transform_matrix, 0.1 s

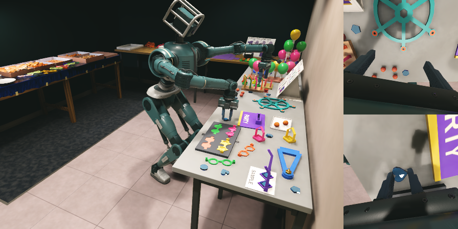R 474 -97 731, 0 0 -100, 97 25 0, 31. L 501 360 882, 0 0 -100, 0 -100 0, 110. Base. Camera 1036 -1296 1349, -58 70 -42, 77 64 1
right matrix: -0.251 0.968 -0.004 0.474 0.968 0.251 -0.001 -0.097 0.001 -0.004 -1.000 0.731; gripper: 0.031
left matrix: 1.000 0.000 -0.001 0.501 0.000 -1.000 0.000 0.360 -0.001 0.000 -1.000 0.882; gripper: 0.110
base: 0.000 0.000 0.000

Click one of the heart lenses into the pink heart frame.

right matrix: -0.157 0.988 -0.004 0.479 0.988 0.157 0.000 -0.103 0.001 -0.004 -1.000 0.759; gripper: 0.000
left matrix: 1.000 0.000 0.000 0.501 0.000 -1.000 0.000 0.360 0.000 0.000 -1.000 0.883
